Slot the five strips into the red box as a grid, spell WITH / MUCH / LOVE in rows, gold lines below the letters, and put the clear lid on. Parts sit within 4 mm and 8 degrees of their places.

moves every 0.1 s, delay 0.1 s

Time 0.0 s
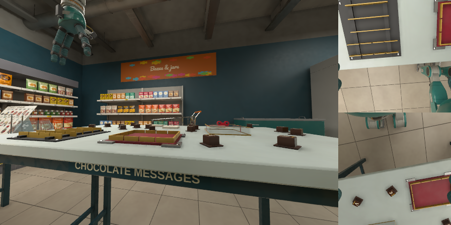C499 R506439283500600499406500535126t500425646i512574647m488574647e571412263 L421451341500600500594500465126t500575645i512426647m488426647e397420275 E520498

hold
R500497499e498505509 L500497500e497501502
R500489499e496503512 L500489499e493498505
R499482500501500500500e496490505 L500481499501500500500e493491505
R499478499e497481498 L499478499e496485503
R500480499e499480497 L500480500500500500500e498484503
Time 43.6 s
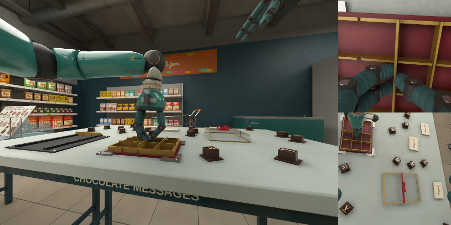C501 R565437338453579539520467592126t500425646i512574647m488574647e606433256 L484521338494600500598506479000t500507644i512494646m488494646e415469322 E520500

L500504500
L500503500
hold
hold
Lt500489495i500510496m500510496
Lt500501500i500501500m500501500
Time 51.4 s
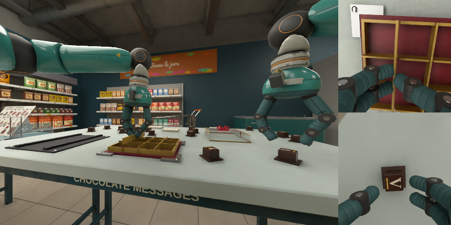C501 R568515315500600501444499583036t500473646i512526647m488526647e616455257 L473518341494600500598506479000t500506643i512493645m488493645e406466318 E520500

L500505501
L500505500
L500504500
hold
L501503499
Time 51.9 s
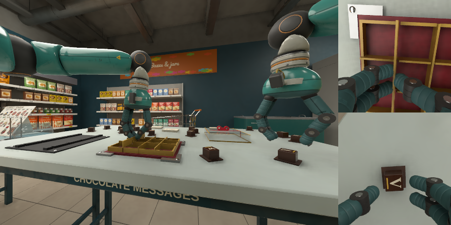C501 R568515315500600501444499583036t500473646i512526647m488526647e616455257 L473520341494600500598506479000t500506643i512493645m488493645e406467318 E520500

L502502499
L503502499
L503503500
L501502500
L498501500t500481489i500518490
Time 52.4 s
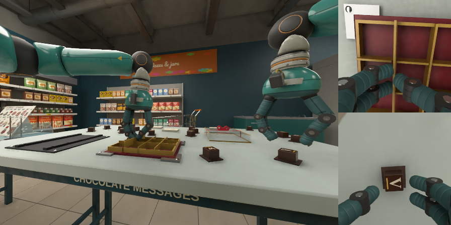C501 R568515315500600501444500583036t500473646i512526647m488526647e616455257 L474521341494600500598506479000t500506643i512493646m488493645e407467318 E520500

L496501500
L498501500
hold
L500501500
hold
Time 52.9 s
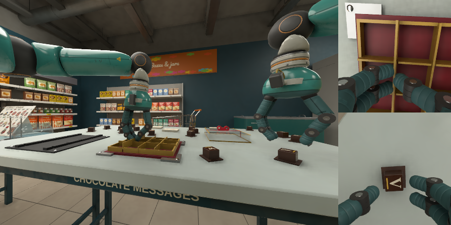C501 R568515315500600501444499583036t500473646i512526647m488526647e616455257 L473521341494600500598506479000t500506643i512493645m488493645e406467318 E520500

L500500500
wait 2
L500502500
L500504500
L500504500
L500503500
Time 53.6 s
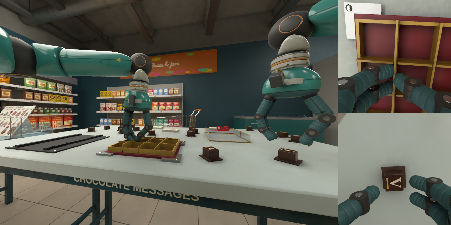C501 R568515315500600501444499583036t500473646i512526647m488526647e616455257 L473522341494600500598506479000t500506643i512493645m488493645e406468318 E520500

L500503500
L500503500
hold
hold
R500507501499499500500
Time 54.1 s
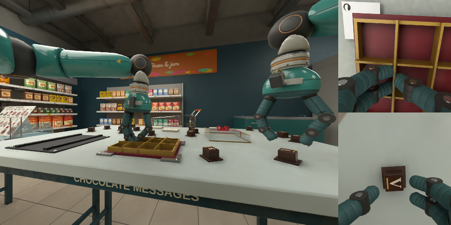C501 R568515315500600501444499583036t500473646i512526647m488526647e616455257 L473523341494600500598506479000t500506643i512493645m488493645e406468318 E520500

R501514500t500501500
R502516500t500505499i500497499m500497499
R501514500t500504500i500497500m500497500
R500509500t500505500i500495500m500495500
R500504501t500504500
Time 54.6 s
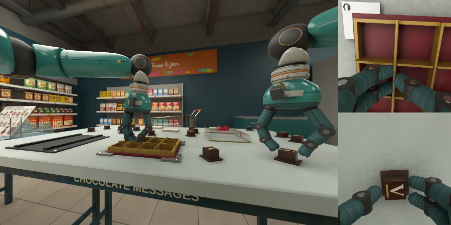C501 R568522315500600500444500583030t500476645i512524646m488524646e617458257 L473523341494600500598506479000t500506643i512493645m488493645e406468318 E520500

Rt500504500i500496500m500496500
Rt500505498i500496499m500496499
R500500500t500514495i500490497m500490497
Rt500522490i500483494m500483494
Rt500519492i500485495m500485495 Lt500486493i500513494m500513494
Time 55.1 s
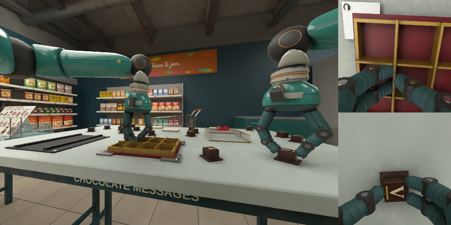C501 R569522315500600500444500583023t500480645i512521646m488521646e617459258 L473523341494600500598506479000t500506643i512493645m488493645e406468318 E520500

Ri500484495m500484495 Lt500495498i500505498m500505498
Rt500517493i500485495m500485495 L500501500t500501500i500499500m500499500
Rt500517494i500486495m500486495 Lt500502500i500498500m500498500
R500499500t500516494 Lt500503500i500497500m500497500
R500491500 Lt500503500i500497500m500497500
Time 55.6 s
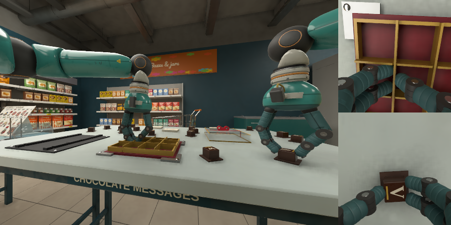C501 R569522315500600500444500583022t500481645i512520646m488520646e617459258 L473523341494600500598506479001t500509644i512491646m488491646e406468318 E520500

R499482500t500515494i500488496m500488496 L500499500t500503500
R493477501500501500500 L500491500t500503500i500497500m500497500
R485477502500503500500t500514495 L500483500t500503501i500497501m500497501
R472483504500506500500e484489514 L498476501t500503501i500497501m500497501
R461489505500510500500i500489496m500489496e477489520 L496471502t500503501
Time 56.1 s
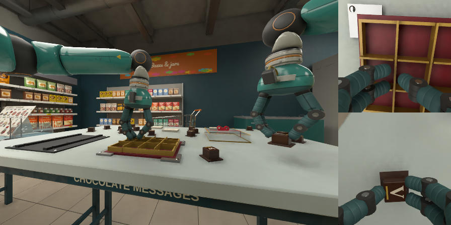C501 R564512315500600500447500585022t500481645i512520646m488520646e614455259 L473518341494600500598506479009t500513644i512487646m488487646e406467318 E520500

R454495506500514500500e473492523 L492472502500500499500
R450498507500516501500e469495525 L489475504i500499500m500499500
R449500507500516501500e467496524 L485478506500500499500
R449500507501516501500 L481482508
R449500507501516501500 L476486509499500499500
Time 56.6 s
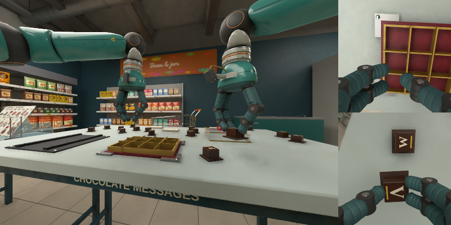C501 R538510319500600500471500596022t500480645i512520646m488520646e599451271 L467504343496600501598504479013t500515645i512485646m488486647e403461315 E520500

R449500507500516500500 L472489511
R449500507500517500500 L466491513500500498500
R449500507501517501500e457497514 L460492515500500498500
R449500507501516501500e454495511 L458492516500500499500
R450500506500515500500 L461492515500500499500
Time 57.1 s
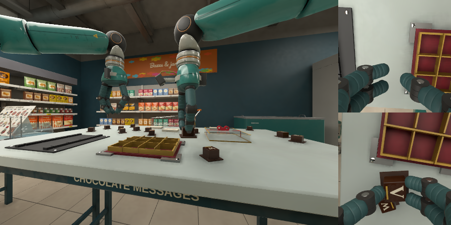C501 R509510323500600501503499600022t500480645i512520646m488520646e576450282 L449498350499600500598501479013t500515645i512485646m488485647e394458307 E520500

R453501506501513500500 L469494512500500499500
R459502506501509501500 L479496509
R471503505501505501500 L490498505
R483504503 L497499501
R492505501
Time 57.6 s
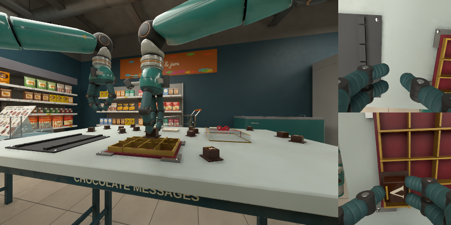C501 R488511326500600502521498598022t500480645i512520646m488520646e553451285 L437496355500600500598500478013t500515645i512485646m488485647e389457302 E520500

R498505500
R500504500
hold
R500501500
hold
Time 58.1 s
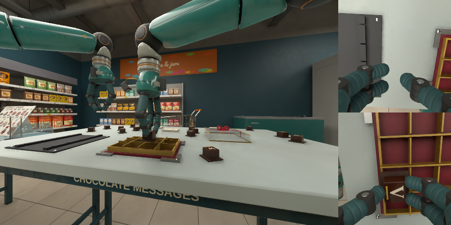C501 R487513326500600502520498598022t500480645i512520646m488520646e551452285 L437496355500600500598500479013t500515645i512485646m488485647e388457302 E520500

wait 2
R501501500
R501503501501501501500
R500504501
R500503501
R500503501
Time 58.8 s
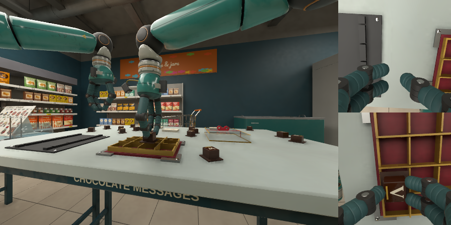C501 R487514326499600503521497598022t500480645i512520646m488520646e552453285 L437496355500600500598500479013t500515645i512485646m488485647e388457302 E520500

R500503501
R500504500
R500505500
R500507500
R500507500
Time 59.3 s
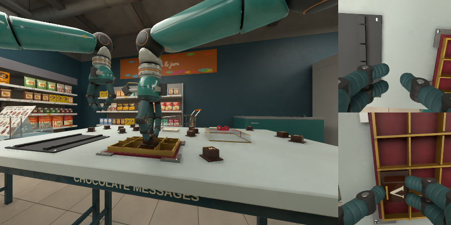C501 R487516327499600503521497598022t500480645i512520646m488520646e552454286 L437496355500600500598500479013t500515645i512485646m488485647e388457302 E520500

R501506500
R501504500e498497500
R500502500e499496499
Re499499500
hold
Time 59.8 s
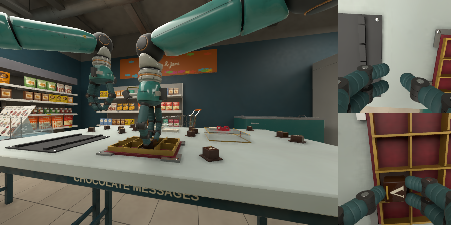C501 R487519327499600503521497598022t500480645i512520646m488520646e552454286 L437496355500600500598500479013t500515645i512485646m488485647e388457302 E520500

hold
R500500500t500510496i500491497m500491497
R500501500t500504499i500497499m500497499
Rt500499500i500501500m500501500
Rt500498500i500502500m500502500
Rt500498500i500503500m500503500
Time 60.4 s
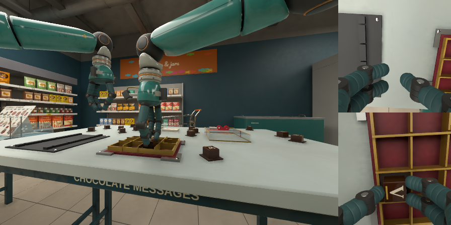C501 R487519327499600503521497598024t500479645i512521646m488521646e552454286 L437495355500600500598500479013t500515645i512485646m488485647e388457302 E520500

R500499500
R500491500t500499500
R501480500t500498500
R506472501t500498500
R513469502t500498500 L502500500t500505500i500495500m500495500
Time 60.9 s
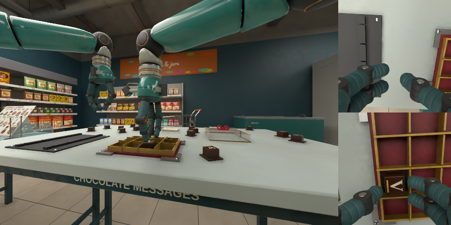C501 R487515327499600503521497598030t500477645i512524646m488524646e552452285 L437495355500600500598500479013t500515645i512485646m488485647e388457302 E520500

R522473503 L509502497t500512500i500489500m500489500
R529479504 L518503493500499500500
R538486506499500499500 L530505488500497500500e508500508
R545492507 L540506484500496500500e513499512
R550495507 L545507481500494500500
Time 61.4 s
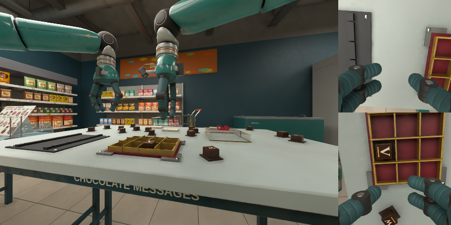C501 R501502329499600503521498598032t500475645i512524646m488524646e562446283 L445497352500600500598500481034t500526645i512476646m488476647e391457304 E520500

R552496507e537499492 L547508480500492500500m500499500
R552495508499500500500e534498490 L547508481500491500500
R552495508e531497489 L546508481500491500500
R552495508499500499500e529501489 L547508481500491499500
R552495507e527502489 L547508481500492499500
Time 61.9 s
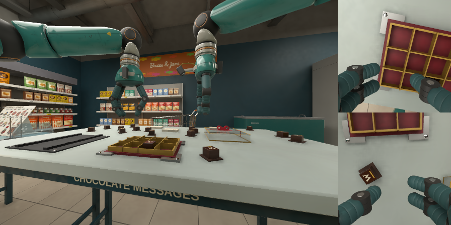C501 R529499333499600502521499598032t500475645i512524646m488524646e582446278 L470501341499600500600501495036t500527645i512474646m488474647e403459315 E520500

R552496508e524502490 L547509481500492500500
R552495508e522501489 L547508480501491500500
R550495508499500500500e519502489 L547508480501491499500
R546496507e515502491 L546508481500491499500
R536496505 L546508481500491499500
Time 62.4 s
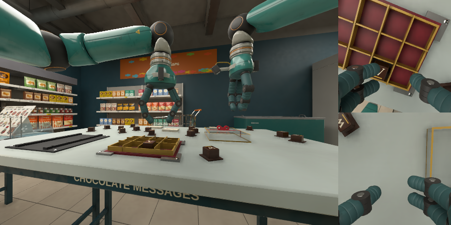C501 R558497337499600500521500598032t500475645i512524646m488524646e595447272 L496506330500600501599500511036t500527645i512474646m488474647e424461324 E520500

R526498504 L546509481500492500500
R513499502 L545509481500493500500
L541509483500494499500
R500500500 L530510487
L519511492
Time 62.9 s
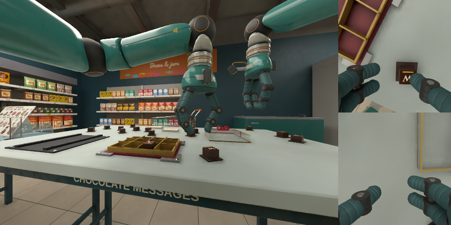C501 R570496339499600500521500598032t500475645i512524646m488524646e598448270 L521511320499600500597501526036t500527645i512474646m488474647e448464327 E520500

L509509497
L502506499
L500504500
hold
hold
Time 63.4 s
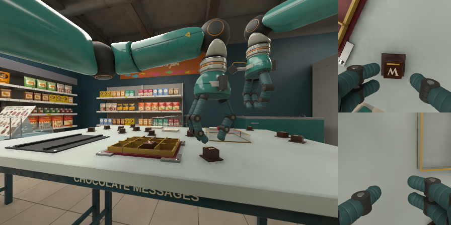C501 R570496339500600500521500598032t500475645i512524646m488524646e598448270 L526515318500600500596500526036t500527645i512474646m488474647e453466327 E520500

hold
hold
L499506499500499500500
L498513498t500498500i500502500m500502500
L499515499t500496499i500504499m500504499
L500513500t500498500i500503500m500503500
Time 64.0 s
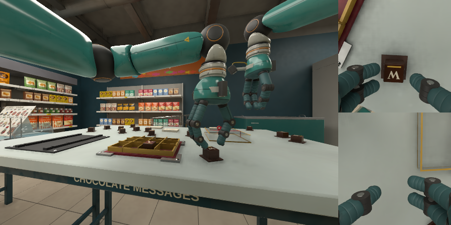C501 R570496339500600500521500598032t500475645i512524646m488524646e598448270 L526519318500600500596500527035t500527645i512475646m488475647e452467327 E520500

L500508499t500496500i500504500m500505500
L500503499t500497501i500504501
L500501500t500497501m500504500
Li500501500m500501500
Lt500492497i500507498m500507498
Lt500483493i500513495m500513495
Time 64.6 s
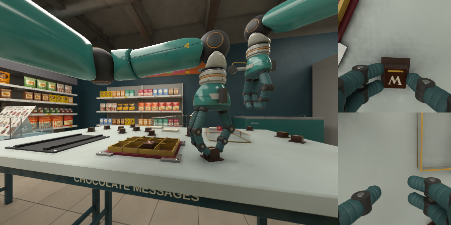C501 R570496339500600500521500598032t500475645i512524646m488524646e598448270 L526522318500600500596500527026t500523646i512479647m488479647e452470328 E520500

L500499500t500482492i500514495m500514495
L500491500t500483493i500514495m500514495
L499481501500499500500t500484494m500514496
L494478504500496500500i500514495
L488479507500491500500t500483494
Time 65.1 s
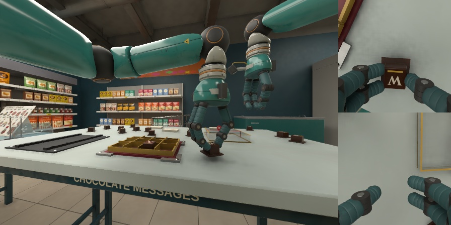C501 R570496339500600500521500598032t500475645i512524646m488524646e598448270 L525518318500600500596500528022t500520644i512481646m488481646e452467327 E520500

L480484512501478500500
L475490516501466500500
L472495518500459500500t500485495i500513496m500513496e473493499
Re500499500 L472498518500457501500t500486495i500512496m500512496e473493499
L472499517500457501500e474496497
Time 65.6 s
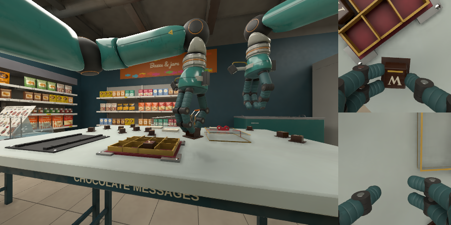C501 R570495339500600500521500598032t500475645i512524646m488524646e598447271 L514509325500600500573500569022t500520645i512481646m488481646e441462327 E520500

L473498518500457500500t500487495i500511496m500511496e475495496
L472503518500456501500i500510497m500510497e474497496
L473500518500456500500t500488496
L472499517500456500500
L472499518500456501500
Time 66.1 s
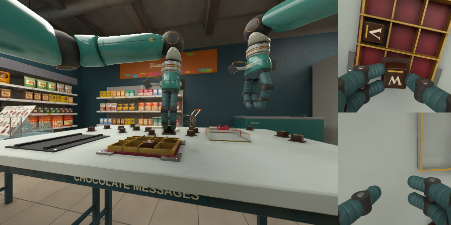C501 R570495339500600500521500598032t500475645i512524646m488524646e598447270 L499510334499600498498501600023t500521645i512481646m488481646e427460325 E520500

L472500518500457500500i500509497
L472500518500457500500t500489496m500509497
L472500518499456500500
L472501517499457500500
L471501518500461500500e480496490
